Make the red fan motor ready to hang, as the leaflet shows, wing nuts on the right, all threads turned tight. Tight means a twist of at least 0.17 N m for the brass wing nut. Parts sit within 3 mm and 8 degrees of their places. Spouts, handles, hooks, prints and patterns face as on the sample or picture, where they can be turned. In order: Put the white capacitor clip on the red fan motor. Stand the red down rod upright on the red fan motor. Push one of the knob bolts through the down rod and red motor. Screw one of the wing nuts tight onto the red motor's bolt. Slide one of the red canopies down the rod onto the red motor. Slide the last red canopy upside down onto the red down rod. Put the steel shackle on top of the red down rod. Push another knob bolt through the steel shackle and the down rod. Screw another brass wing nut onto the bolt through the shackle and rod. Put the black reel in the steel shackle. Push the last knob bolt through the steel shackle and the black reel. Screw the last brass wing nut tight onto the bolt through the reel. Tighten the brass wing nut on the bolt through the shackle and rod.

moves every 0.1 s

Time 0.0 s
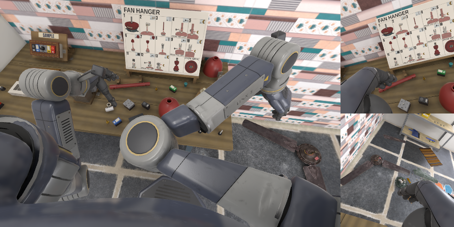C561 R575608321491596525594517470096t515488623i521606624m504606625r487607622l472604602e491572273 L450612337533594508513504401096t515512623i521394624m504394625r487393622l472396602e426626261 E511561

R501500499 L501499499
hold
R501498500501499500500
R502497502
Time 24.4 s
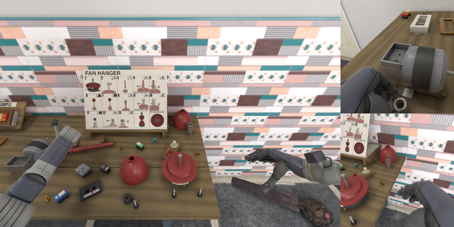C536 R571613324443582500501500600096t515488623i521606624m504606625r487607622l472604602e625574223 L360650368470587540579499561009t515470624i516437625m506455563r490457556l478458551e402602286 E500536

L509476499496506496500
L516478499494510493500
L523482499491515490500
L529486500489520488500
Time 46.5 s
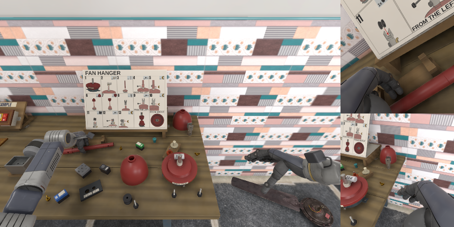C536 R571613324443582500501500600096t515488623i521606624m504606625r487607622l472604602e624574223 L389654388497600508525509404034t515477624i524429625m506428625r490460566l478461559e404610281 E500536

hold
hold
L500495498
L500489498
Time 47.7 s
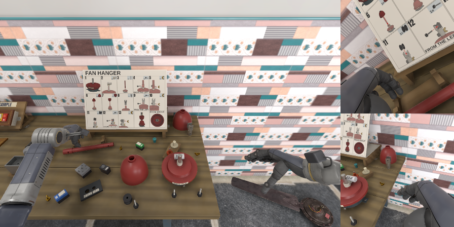C536 R571613324443582500501500600096t515488623i521606624m504606625r487607622l472604602e625574223 L390637384493597521524522405034t515478625i524429626m506429625r490460566l478461559e402614273 E500536

hold
hold
L499507501498500500500
L498516504496501499500
L498523506495502499500
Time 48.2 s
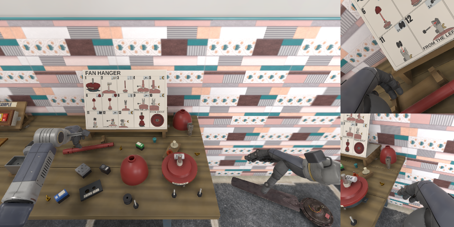C536 R571613324443582500501500600096t515488623i521606624m504606625r487607622l472604602e625574223 L390640385494598519524520405034t515478625i524429626m506429625r490460566l478461559e402613274 E500536

L497526506495501499500e500493509
L498524504
L498520502
L499515501
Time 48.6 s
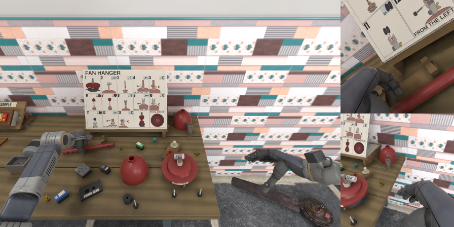C536 R571613324443582500501500600096t515488623i521606624m504606625r487607622l472604602e625574223 L389652387495599514522514404034t515478625i524429626m506429625r490460566l478461559e403612277 E500536

L500509500
L500504500
hold
hold
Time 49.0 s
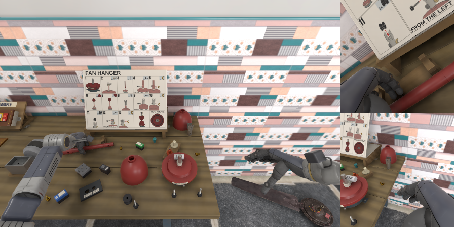C536 R571613324443582500501500600096t515488623i521606624m504606625r487607622l472604602e624574223 L389654388495599514522515404034t515478625i524429626m506429625r490460566l478461559e403613277 E500536

hold
Lt500494500i500506500m500505500
hold
Lt500494500i500506500
Lt500494500i500506500m500505500
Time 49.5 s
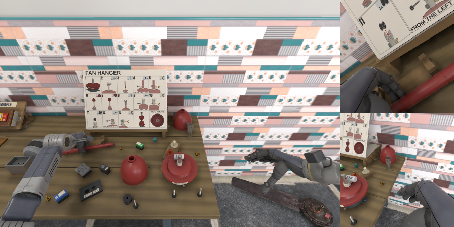C536 R571613324443582500501500600096t515488623i521606624m504606625r487607622l472604602e625574223 L389654388495599514522515404024t515473625i524435626m506434625r490460566l478461559e403613277 E500536

Lt500499500i500506500m500505500
Li500506500
Li500501499m500505500
Lm500505500
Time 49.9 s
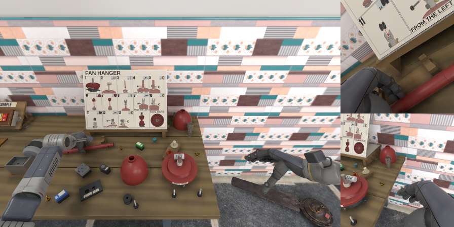C536 R571613324443582500501500600096t515488623i521606624m504606625r487607622l472604602e625574223 L389654388495599514523515404020t515474625i524439626m506439625r490460566l478461559e403613277 E500536

Lm500505500
Lt501490498i499506499m500503498r500499499
Lt502481495i498510498m500506497r500500497l501499498
Lt503474491i498513496m499509495
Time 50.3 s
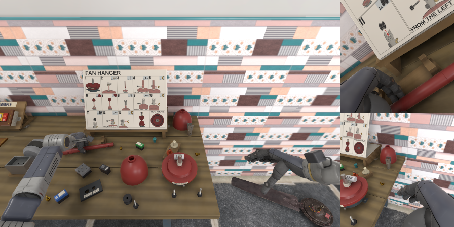C536 R571613324443582500501500600096t515488623i521606624m504606625r487607622l472604602e624574223 L389654388495599514522515404017t515472625i523440625m507440625r490460565l479461558e403613277 E500536

Lt502475492r500500497l501499497
Li498513496m499511495r500500497
Lr500500497l501500498
Lr500500497l500500498
hold
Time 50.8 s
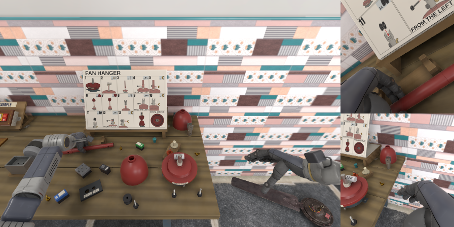C536 R571613324443582500501500600096t515488623i521606624m504606625r487607622l472604602e624574223 L389654388495599514523515404017t515472625i524440626m506440625r490460561l479460555e403613277 E500536

L500498499r500499497l500500498
L500494499
L499486499m500510495r500499497l500499498
L499478500500501500500
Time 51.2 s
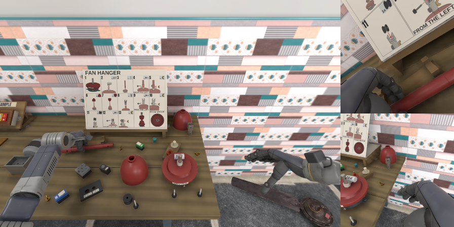C536 R571613324443582500501500600096t515488623i521606624m504606625r487607622l472604602e625574223 L389651387495599514522514404016t514472625i524441626m506440625r490459558l478459553e403612277 E500536

L500478499
L501482499r500499499l500499498
L501487500
hold
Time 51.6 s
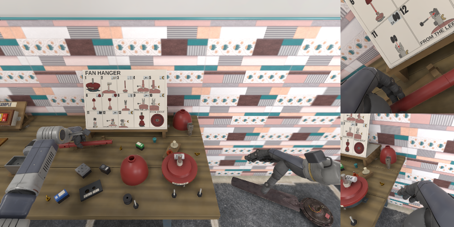C536 R571613324443582500501500600096t515488623i521606624m504606625r487607622l472604602e625574223 L389644388495599514522514403016t514472625i524441626m507440625r490458556l478458551e402610278 E500536

Li498512495r500498499
hold
hold
L505495496499501498500
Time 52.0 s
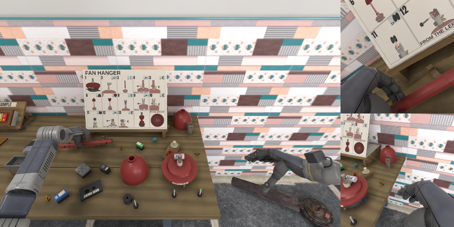C536 R571613324443582500501500600096t515488623i521606624m504606625r487607622l472604602e625574223 L389644387496599513522514403016t514472625i524441625m507440625r490457556l478458550e402610278 E500536

L512491494498503496500
L522485490497505493500
L531480486495507490500
L539475483494510487500e496494502
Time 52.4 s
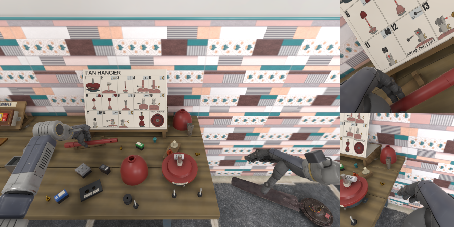C536 R571613324443582500501500600096t515488623i521606624m504606625r487607622l472604602e625574223 L399639383506599508516507402016t514472625i524441625m507440625r490457556l478458550e401610278 E500536

L544472482493511485500t504475492m499509496e496492505
L547471481492511485500e499493508
L548471481492512485500e502493510
L548471480492512484500e503493511
